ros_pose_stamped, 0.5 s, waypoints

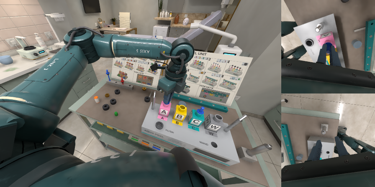R 349 -353 225, 0 0 -100, -94 -33 0, 39. L 418 21 171, 0 -1 -100, 86 -51 0, 11. Base. Camera 107 30 478, 68 26 -68, 36 -93 0
right_pose: {position: {x: 0.3493, y: -0.3527, z: 0.2249}, orientation: {x: 0.816, y: -0.578, z: 0.000, w: 0.000}}
right_gripper: {position: 0.0391}
left_pose: {position: {x: 0.4179, y: 0.0205, z: 0.1714}, orientation: {x: 0.869, y: 0.495, z: -0.001, w: 0.002}}
left_gripper: {position: 0.0107}
base: {forward: 0.0000, left: 0.0000, turn_left: 0.000}

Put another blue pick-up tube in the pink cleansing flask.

right_pose: {position: {x: 0.3492, y: -0.3526, z: 0.2250}, orientation: {x: 0.816, y: -0.578, z: 0.000, w: 0.000}}
left_pose: {position: {x: 0.4182, y: 0.0205, z: 0.1691}, orientation: {x: 0.869, y: 0.495, z: 0.000, w: -0.002}}
left_gripper: {position: 0.0227}
base: {forward: 0.0000, left: -0.0002, turn_left: 0.000}
